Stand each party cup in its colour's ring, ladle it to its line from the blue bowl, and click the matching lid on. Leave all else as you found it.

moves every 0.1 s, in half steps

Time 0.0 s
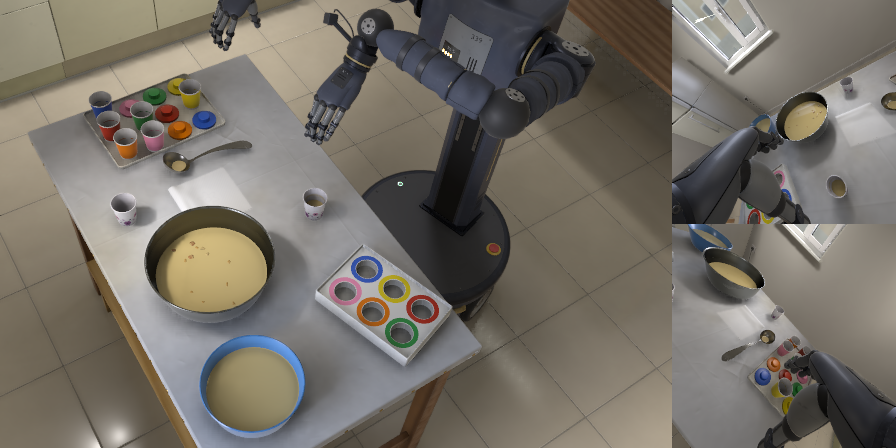C553 R463822634500600500434500425096t515488623i521606624m504606625r487607622l472604602e524723692 L517795539500600500566500575096t515512623i521394624m504394625r487393622l472396602e598753508

hold
B500500506
B500500520
R500500498 L502500499 B500500538
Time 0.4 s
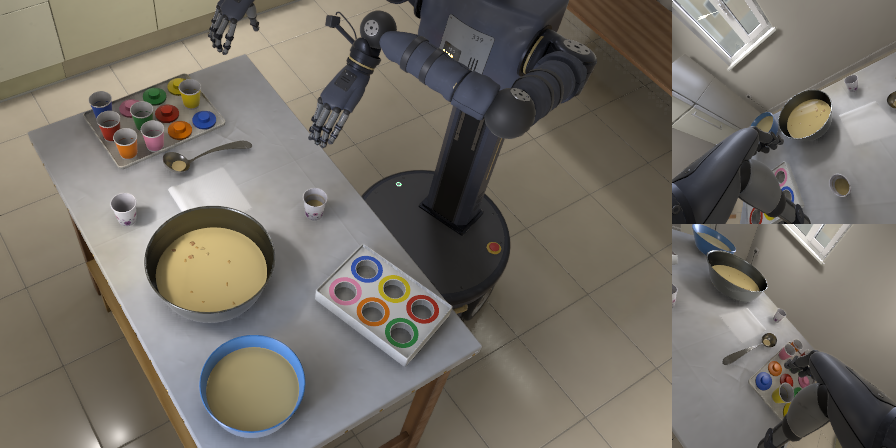C553 R463822628500600500437500422096t515488623i521606624m504606625r487607622l472604602e523723690 L520795535500600500563500578096t515512623i521394624m504394625r487393622l472396602e601753507

R501498494 L503500495 B500500552
B500500557
B500500552
B500500540
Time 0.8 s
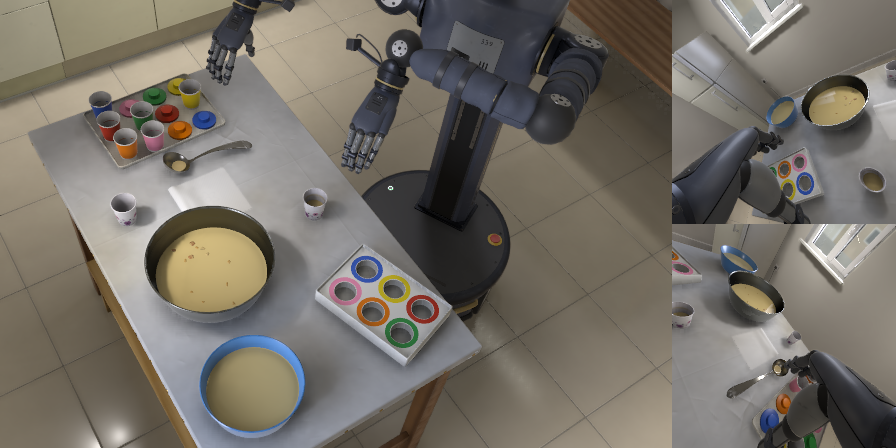C553 R464822602500600501451501413096t515488623i521606624m504606625r487607622l472604602e513722673 L536795520500600500549500587096t515512623i521394624m504394625r487393622l472396602e619753506

B500500522
R499502504 B504500506
R499502506 L497500503 B514500498
B529500498
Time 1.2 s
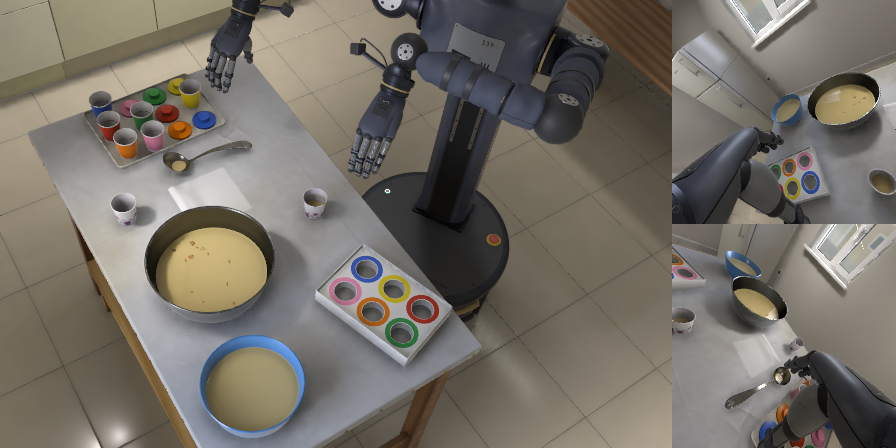C553 R463821598500600500453500412096t515488623i521606624m504606625r487607622l472604602e509722667 L537795517500600500547501588096t515512623i521394624m504394625r487393622l472396602e622753504

B543500499
B551500500
B555500500
B554500500
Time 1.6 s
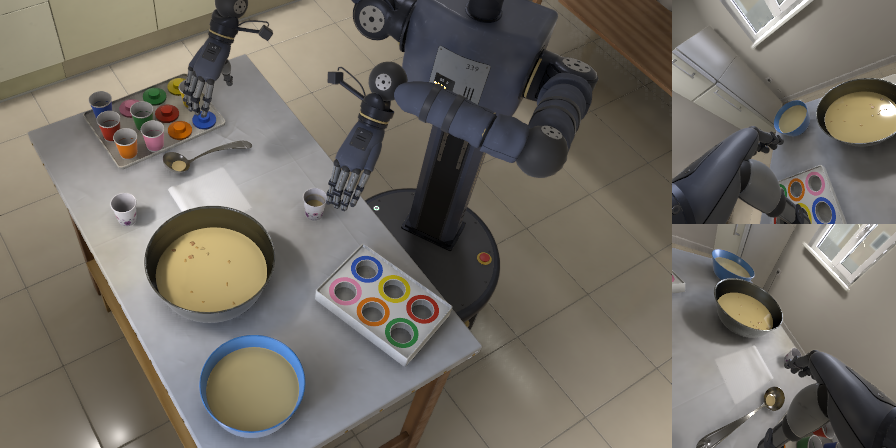C553 R451822575500600501453501412096t515488623i521606624m504606625r487607622l472604602e499723649 L525796494500600500547500588096t515512623i521394624m504394625r487393622l472396602e612753485

B548500500
R501498502 B537500500
B523500500
B509500498
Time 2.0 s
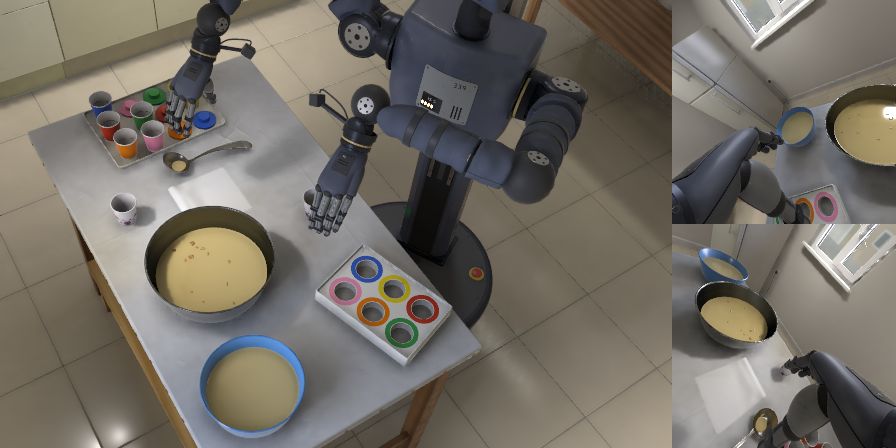C553 R444822563501600501453501412096t515488623i521606624m504606625r487607622l472604602e491723634 L518796482500600500547499588096t515512623i521394624m504394625r487393622l472396602e604753471

B500500488
B498500471
R500498506 L499498506 B500500454
B501500445
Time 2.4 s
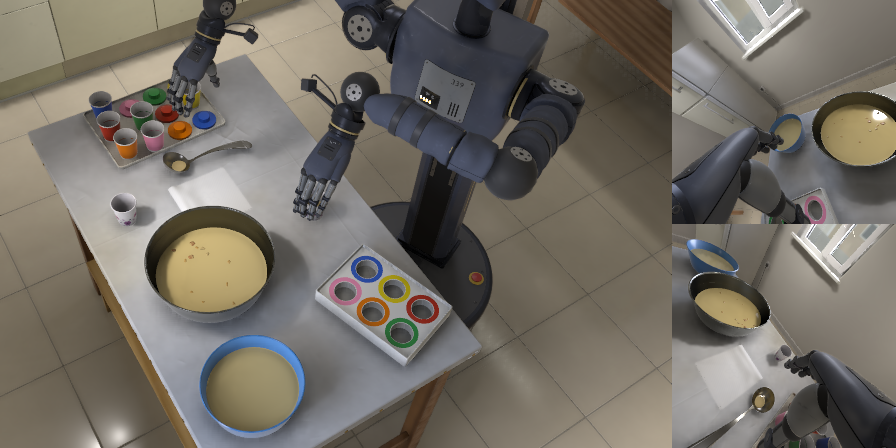C553 R444821580500600500444500417096t515488623i521606624m504606625r487607622l472604602e496722642 L509795491500600500556500583096t515512623i521394624m504394625r487393622l472396602e595753470

R496504499 L494502499 B500500445
B500500453
B500500468
B500500487
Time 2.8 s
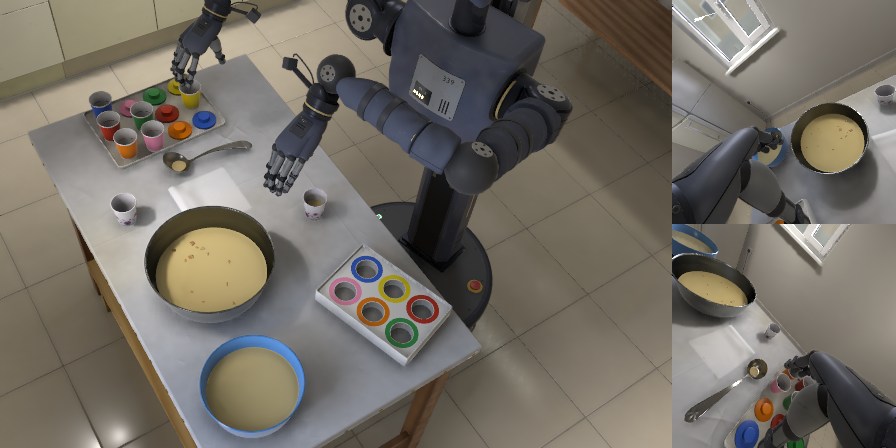C553 R444822599500600500434500425096t515488623i521606624m504606625r487607622l472604602e505723656 L497795504500600500566500575096t515512623i521394624m504394625r487393622l472396602e578753472

R501498494 L504502493
L502502492
hold
R500500502
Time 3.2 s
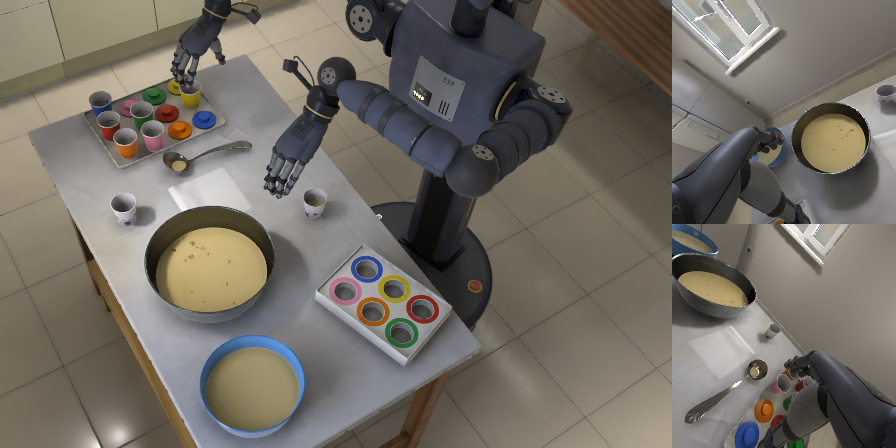C553 R444822598500600500434500425096t515488623i521606624m504606625r487607622l472604602e505723656 L498795502500600500566500575096t515512623i521394624m504394625r487393622l472396602e578753471

R500500502
hold
hold
hold
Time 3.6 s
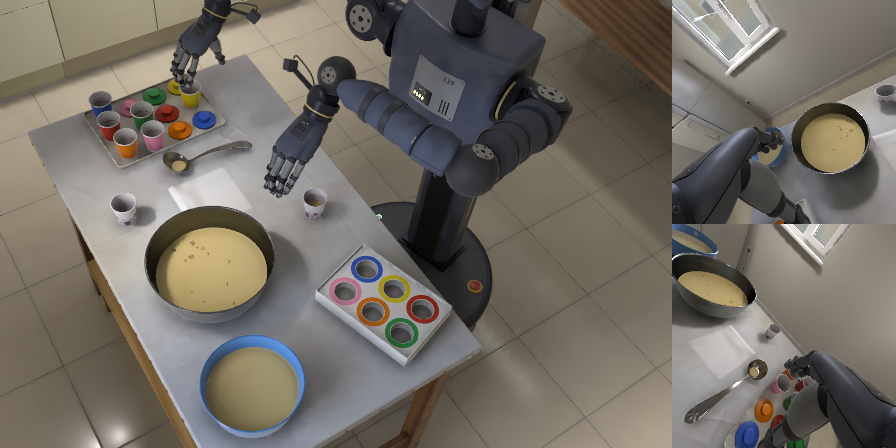C553 R444822598500600500434500425096t515488623i521606624m504606625r487607622l472604602e505723656 L498795502500600500566500575096t515512623i521394624m504394625r487393622l472396602e579753471

R500498500
R499498498496500501500
R496496493491502504500
R492494490486502507500
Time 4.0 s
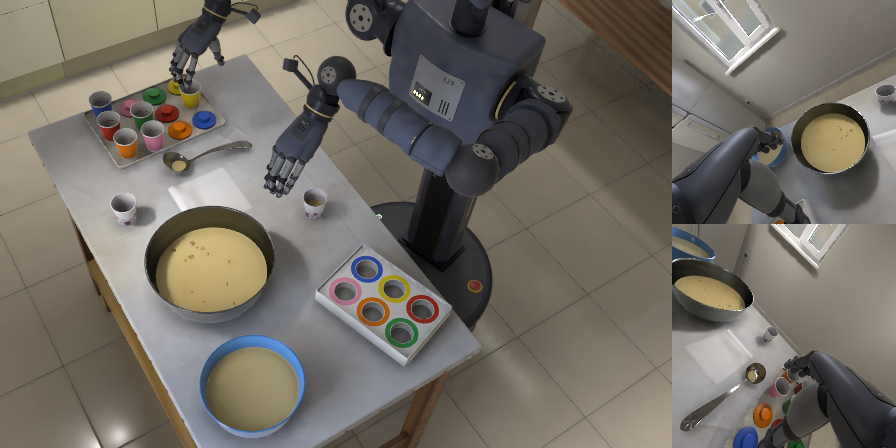C553 R443821597498600496434495425096t515488623i521606624m504606625r487607622l472604602e505724657 L498795502500600500566500575096t515512623i521394624m504394625r487393622l472396602e579753471

R489490487482504508500e504522526
R487488484479506509500e501526527
R484488482477506511500e502536533
R480488481474508512500
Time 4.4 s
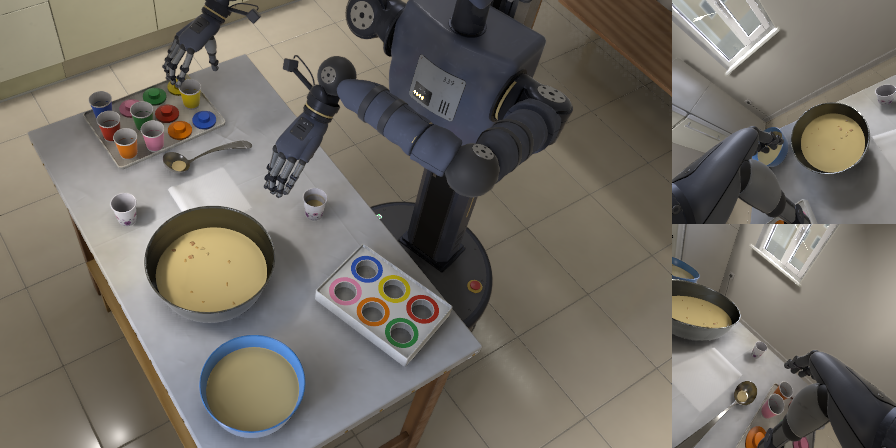C553 R440819593491598481432480429096t515488623i521606624m504606625r487607622l472604602e506730664 L498795502500600500566500575096t515512623i521394624m504394625r487393622l472396602e578753471

R478488480474510512500
R478488480474512512500
R477490478476514513500e493562535
R477494476479514511500e488570532
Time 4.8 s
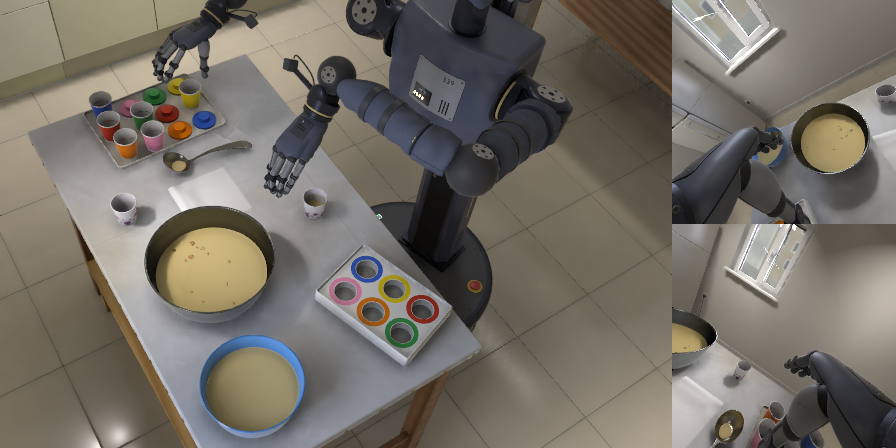C553 R433816587478590463429459443096t515488623i521606624m504606625r487607622l472604602e505743673 L498795502500600500566500575096t515512623i521394624m504394625r487393622l472396602e579753471

R482500475482514506500e485572525
R484504471487514503500e481574518
R490510467491512502500e475576510
R498514460496510499500e469570500
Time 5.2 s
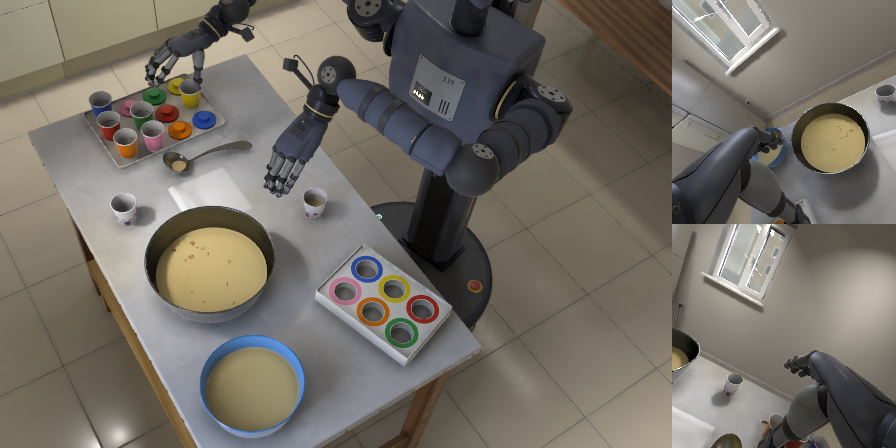C553 R430817581472586457425453454096t515488623i521606624m504606625r487607622l472604602e501760677 L498795502500600500566500575096t515512623i521394624m504394625r487393622l472396602e579753471

R505518454501504494500e465566491
R517520449506498491500e463560483
R527520443511492490500e462552480
R537518441515486489500e459548473
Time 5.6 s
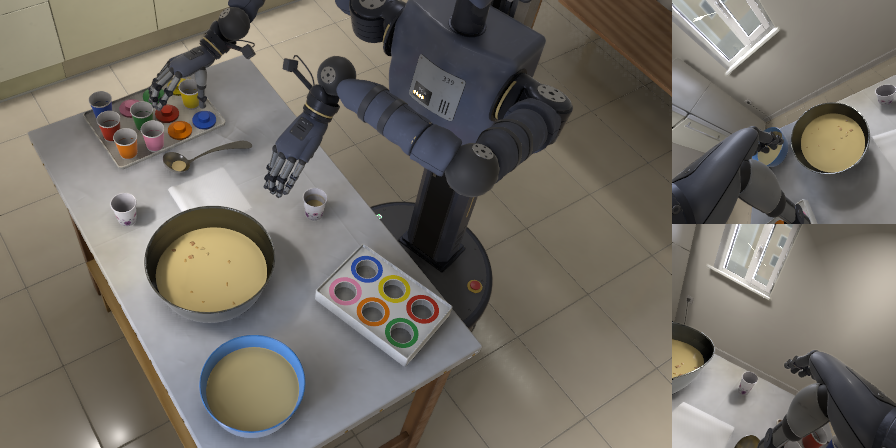C553 R434822568479590461423461450096t515488623i521606624m504606625r487607622l472604602e493773674 L498795502500600500566500575096t515512623i521394624m504394625r487393622l472396602e579753471

R546514441519482490500e457536467
R553510445521476491500e457524465
R556506450522472493500e462516464
R558502457522468493500e464510464
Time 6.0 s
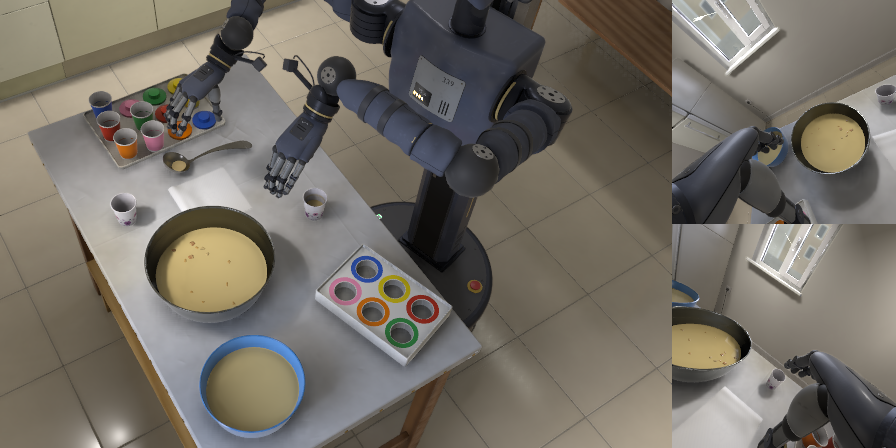C553 R446824557492596474432475431096t515488623i521606624m504606625r487607622l472604602e484779666 L498795502500600500566500575096t515512623i521394624m504394625r487393622l472396602e579753472

R561498464522466495500
R557494471521466497500
R552494480521468499500
R547494485519470499500
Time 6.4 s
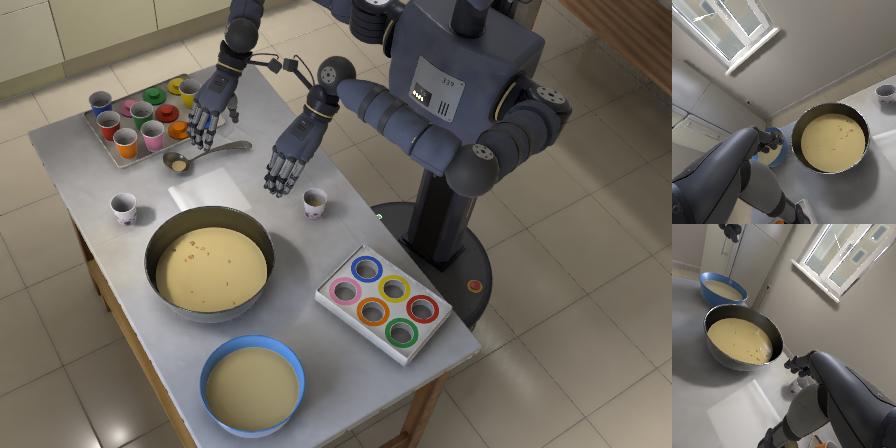C553 R459823551499599489452490413096t515488623i521606624m504606625r487607622l472604602e477779659 L498795502500600500566500575096t515512623i521394624m504394625r487393622l472396602e579754472

R542494490516474500500e483488477
R534492494512478501500e486488480
R527494499510482500500e489494485
R521496499508486500500e492490490 Le502502500
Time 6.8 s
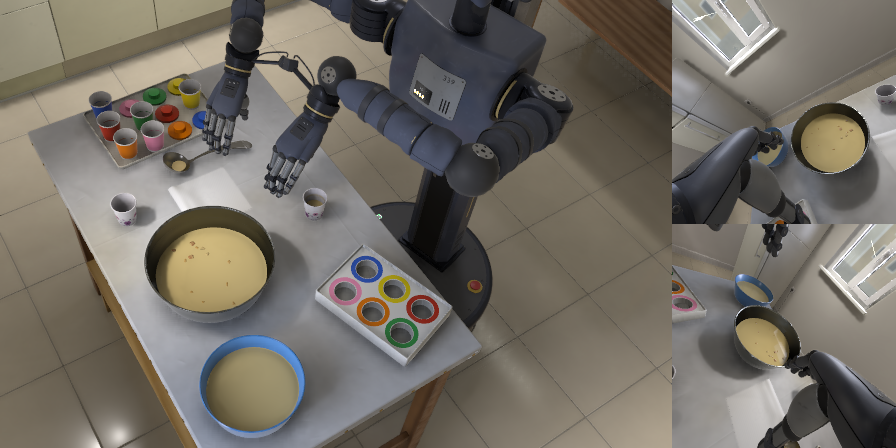C553 R466822550500600498466498406096t515488623i521606624m504606625r487607622l472604602e474778655 L498795502500600500566500575096t515512623i521394624m504394625r487393622l472396602e578753471

R510496500504492499500
R504496499
R502500500
hold
hold
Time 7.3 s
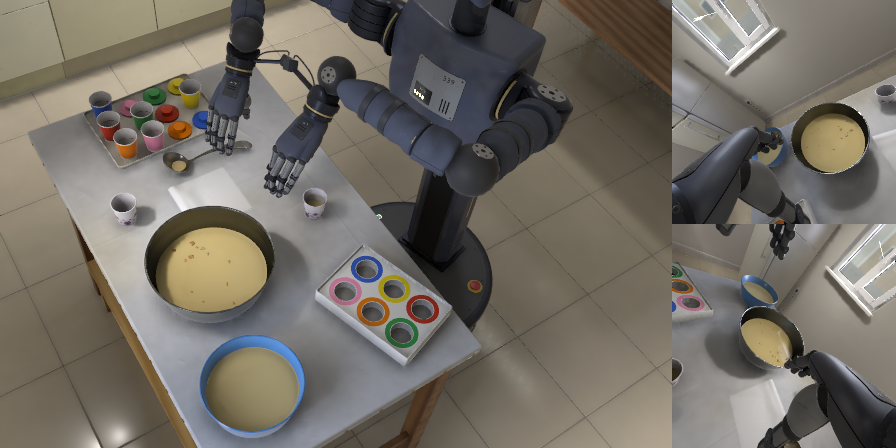C553 R467822550500600500469500405096t515488623i521606624m504606625r487607622l472604602e474776654 L498795502500600500566500575096t515512623i521394624m504394625r487393622l472396602e579753471

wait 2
Ri501500500r500487501l500497502
Ri502500500m501500500r500460494l502476507
Rm502500500r502439468l506444494
Ri502500500m502500500r503448451l507438465
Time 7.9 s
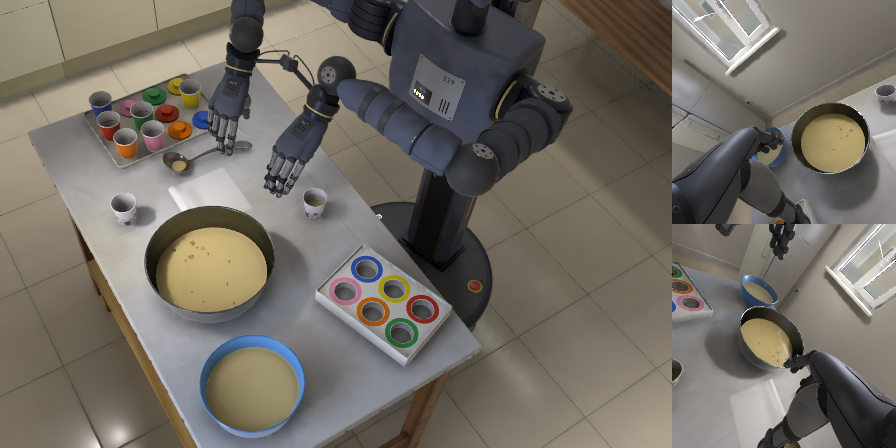C553 R467822550500600500469500405096t515488623i523606624m505606625r488554605l475563606e474776654 L498795502500600500566500575096t515512623i521394624m504394625r487393622l472396602e578753471

Rr502474452l505460454
Rr501494473l502489463
Rr500500490l500500487
Rt500501501i500497501m500498500r500500497l500501494
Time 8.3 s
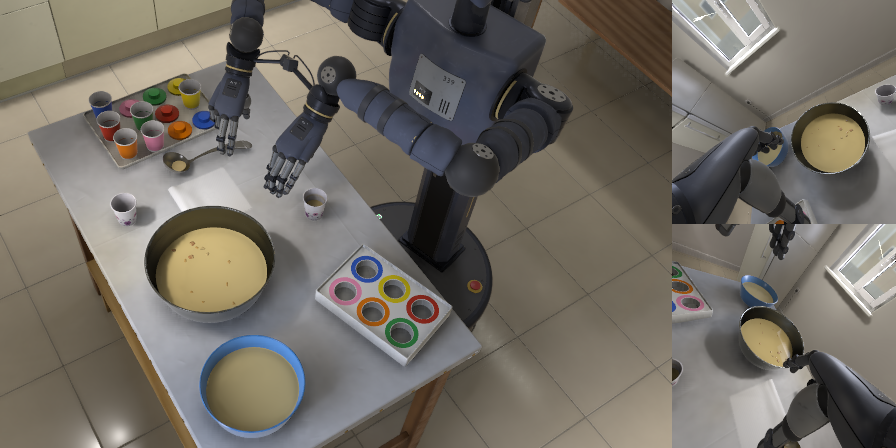C553 R467822550500600500469500405096t515488623i524605624m506606625r490540567l479538562e474776654 L498795502500600500566500575096t515512623i521394624m504394625r487393622l472396602e578753471

R499502506t500510501i500487501m500490500
R494506517502502500500t500511501i500485501m500488500
R483514535502508500500t500515501i500488500m500488500
R472522553500512500500t500503501i500502500m500499500
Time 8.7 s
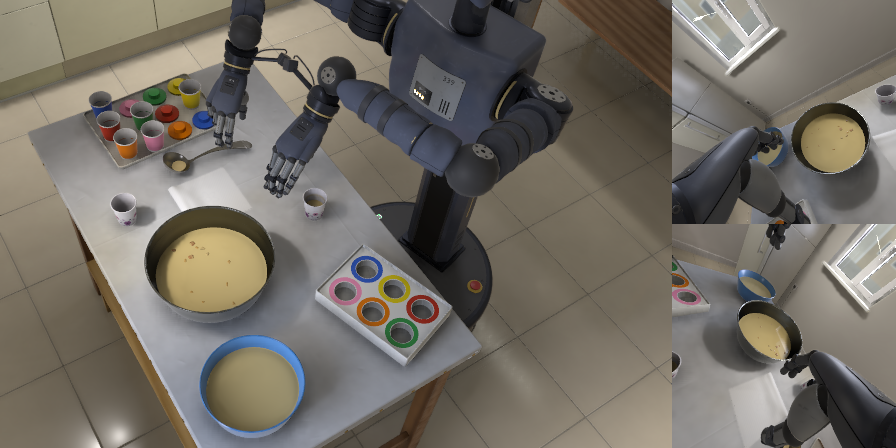C553 R464824556500600500465500406076t515501624i524590626m506594625r490540566l478539559e476778657 L498795502500600500566500575096t515512623i521394624m504394625r487393622l472396602e579753471

R464530571500516500500t500515501i500496501m500493500r500501499l501501499
R456536584500518500500t500503500i500497500m500495500r500501500l501500500
R455538588500518500500t500501499i500498499m500495500
R455538588500520500500t500497499i500499499m500498500r500500501e563518553
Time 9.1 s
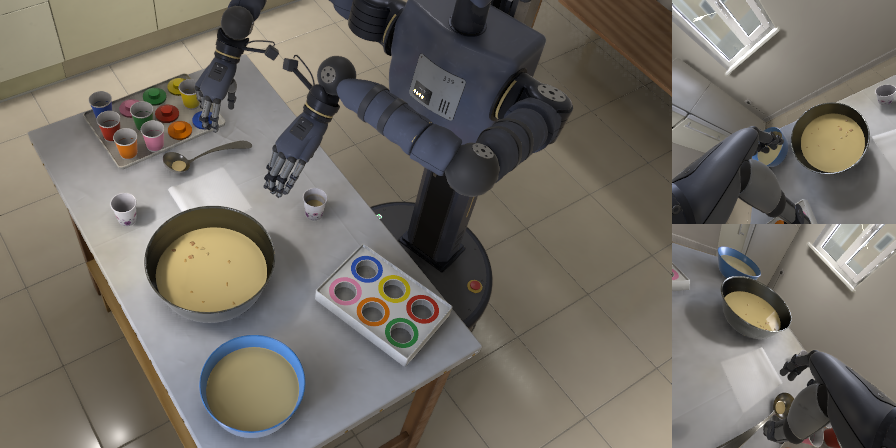C553 R455832575500600500452500412069t515505625i524589625m506589625r490541566l479539559e489782671 L498795502500600500566500575096t515512623i521394624m504394625r487393622l472396602e578753471

R455538588500520500500t500510499i500497500m500493499r500500499l500500499e563522547
R455536588500518500500t500501500i500499500m500499500r500499500l500500499
R453536587502518500500l500501500
R453538589502520500500r500500501l500500501
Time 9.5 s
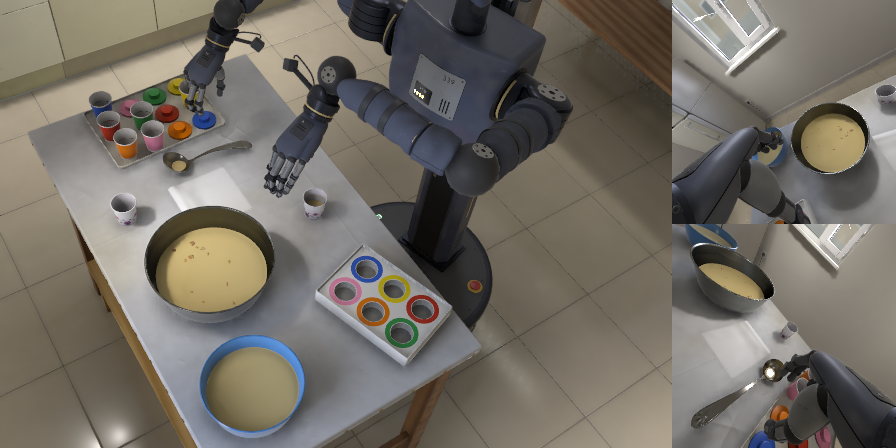C553 R445841595500600500440500420065t515507624i524588625m506587625r490540566l479539559e502785679 L498795502500600500566500575096t515512623i521394624m504394625r487393622l472396602e578753471

R455538588500520500500t500497500e544508523
R455536588500520500500e537512517
R455536588502518500500e530508514
R456536586502518500500e522504510
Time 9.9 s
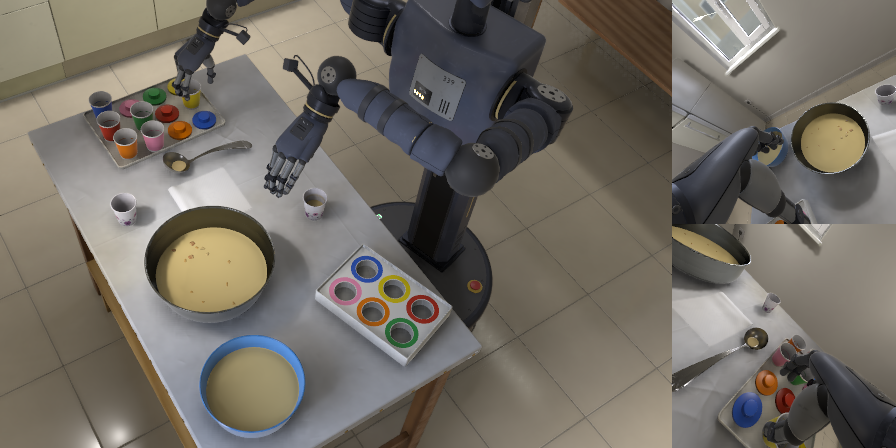C553 R437848612500600500430500429067t515506624i524588625m506588625r490540566l478539560e510786683 L498795502500600500566500575096t515512623i521394624m504394625r487393622l472396602e579753471

R461532575500518500500e515504506
R469526558500514502500e508508502
R480516540501508502500
R488508522502504500500
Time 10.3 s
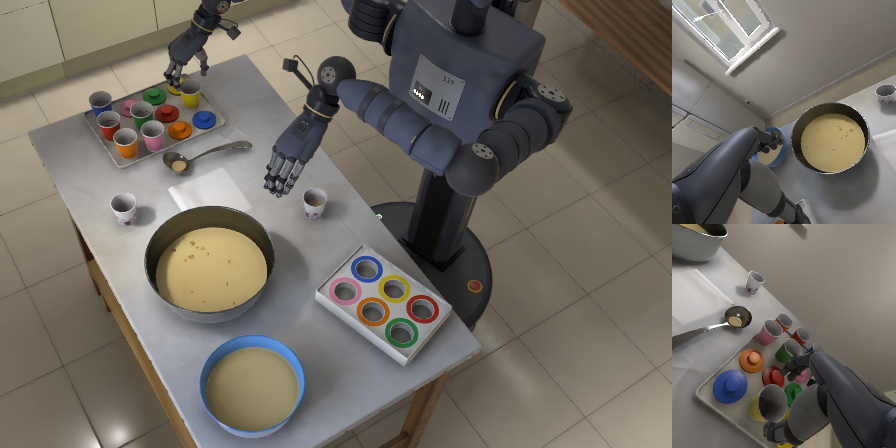C553 R430854626500600500423500436067t515506624i524588625m506588625r490540566l478539560e512788684 L498795502500600500566500575096t515512623i521394624m504394625r487393622l472396602e579753471

hold
R500500500
R502500500
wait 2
R500510500
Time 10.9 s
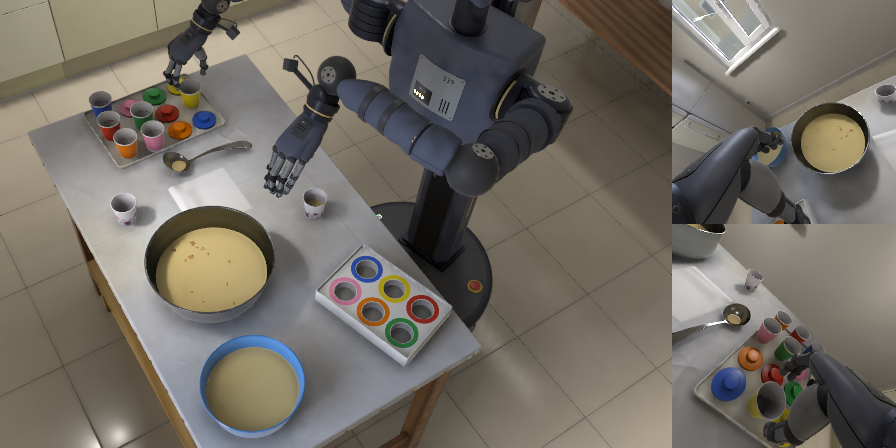C553 R429854627500600501423500437067t515506624i524588625m506588625r490540566l478539560e512787684 L498795502500600500566500575096t515512623i521394624m504394625r487393622l472396602e578753471

R500524500
R500532500
R500536500t500504500i500496500m500496500
R500532500t500512500i500488500m500488500
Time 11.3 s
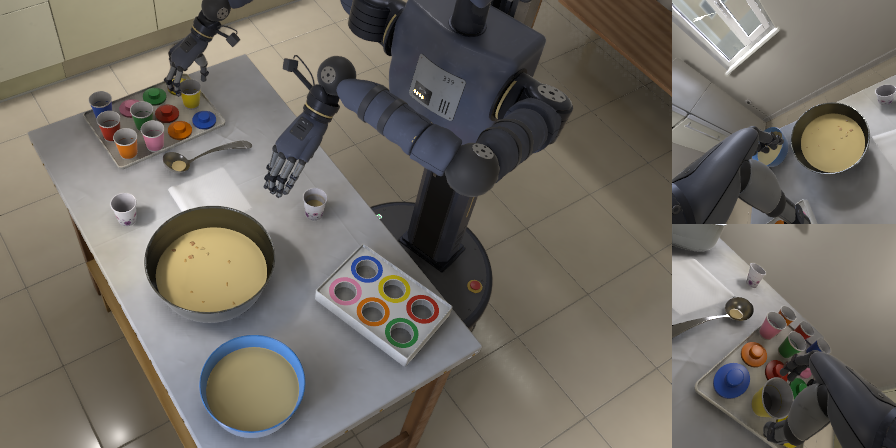C553 R429860627500600501423501437067t515506624i524588625m506588625r490540566l478539560e511788683 L498795502500600500566500575096t515512623i521394624m504394625r487393622l472396602e578753471

R500524500i500488500
R500512500t500504500i500498500m500498500r500500499l500500499
R500504500t500504500i500499500m500499500r500500497l501500497
Rt500506499i500499500m500498499
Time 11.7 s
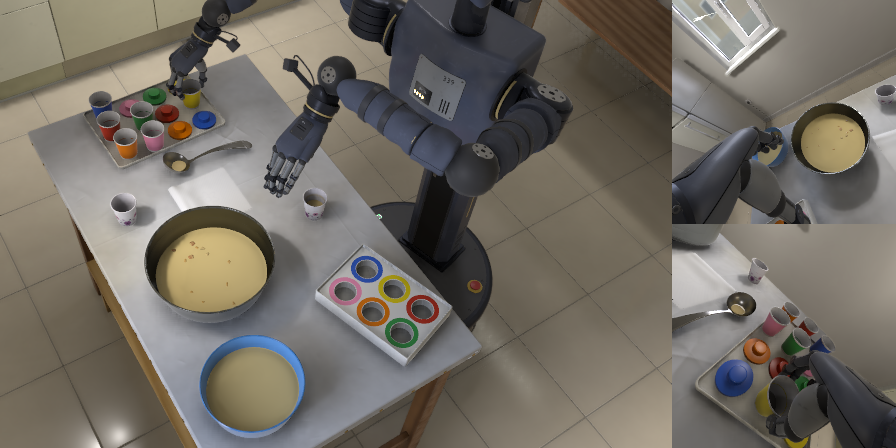C553 R429864627500600501423501437051t515514625i524580625m506580626r490540565l478539559e510788683 L498795502500600500566500575096t515512623i521394624m504394625r487393622l472396602e578753471

Rr500500497
Rt500505499i499497499m500496499r500500497l500500497
Ri499496500
R500498498t500505500r500500497l500501498 L502500499
